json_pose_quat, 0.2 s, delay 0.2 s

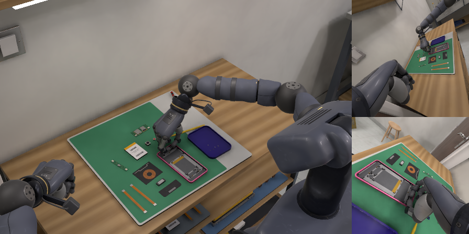R 594 -59 807, -5 -1 -100, -10 99 -1, 2, tips 18 34 106, 19 57 108, 6 44 66, -10 42 59, -22 40 54. L 478 330 999, 17 -23 -96, -59 75 -29, 0, tips 21 -44 80, 17 -48 125, 6 -44 74, -10 -40 66, -22 -39 60. Base. Camera -167 533 1796, 59 -47 -66, -61 -79 2
{"right": {"position": [0.594, -0.059, 0.807], "rotation": [0.023, 0.051, -0.998, 0.006], "gripper": 0.002, "thumb": [0.018, 0.034, 0.106], "index": [0.019, 0.057, 0.108], "middle": [0.006, 0.044, 0.066], "ring": [-0.010, 0.042, 0.059], "little": [-0.022, 0.040, 0.054]}, "left": {"position": [0.478, 0.330, 0.999], "rotation": [0.045, -0.324, 0.935, -0.138], "gripper": 0.000, "thumb": [0.021, -0.044, 0.080], "index": [0.017, -0.048, 0.125], "middle": [0.006, -0.044, 0.074], "ring": [-0.010, -0.040, 0.066], "little": [-0.022, -0.039, 0.060]}, "base": [0.000, 0.000, 0.000]}

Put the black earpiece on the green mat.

{"right": {"position": [0.594, -0.059, 0.811], "gripper": 0.000, "thumb": [0.018, 0.036, 0.105], "index": [0.019, 0.055, 0.106], "middle": [0.006, 0.045, 0.066], "ring": [-0.010, 0.042, 0.058], "little": [-0.021, 0.040, 0.054]}, "left": {"index": [0.017, -0.049, 0.125], "middle": [0.006, -0.043, 0.074]}}
